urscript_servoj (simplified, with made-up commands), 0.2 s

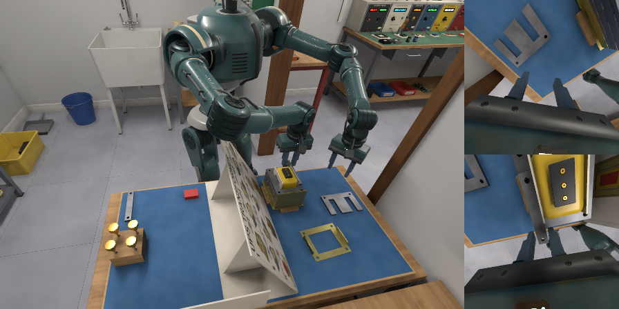R joints 86 26 -106 107 -99 74 120, 390 -67 96, 0 -1 -100, -61 -79 1, 27. L joints 85 7 -103 62 -87 76 -35, 541 17 104, 0 0 -100, -100 0 0, 50. Torso joints 491. Base. Camera 641 -699 693, -48 58 -66, 75 66 4
right: servoj([1.5015, 0.4569, -1.8584, 1.8728, -1.7293, 1.2928, 2.0993])
right: rq_move(193)
left: servoj([1.4867, 0.1171, -1.7993, 1.0759, -1.5270, 1.3184, -0.6061])
left: rq_move(140)
set_torso([0.491])
set_base([0.000, 0.000, 0.0000])

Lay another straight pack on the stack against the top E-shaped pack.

right: servoj([1.5010, 0.4544, -1.8586, 1.8787, -1.7313, 1.2943, 2.1085])
right: rq_move(175)
